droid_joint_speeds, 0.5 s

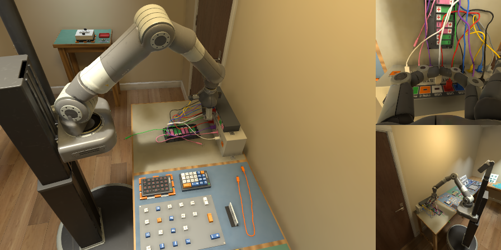R joints 20 42 30 100 -30 48 -76, 632 60 954, 4 14 -99, 18 97 14, 0, tips 0 -9 159, 30 126 155, 0 11 162, -30 126 155. Torso joints 824. Base. Camera 150 -727 1716, 33 66 -68, 92 -39 7

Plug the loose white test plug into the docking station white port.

[0.26, 0.08, 0.18, 0.02, 0.17, -0.16, -0.20, 1.00, 0.000, 0.000, 0.000, 0.000, 0.000, 0.000, 0.000, 0.000, 0.000, 0.000, 0.000, 0.000, 0.000, 0.000, 0.000, 0.000]
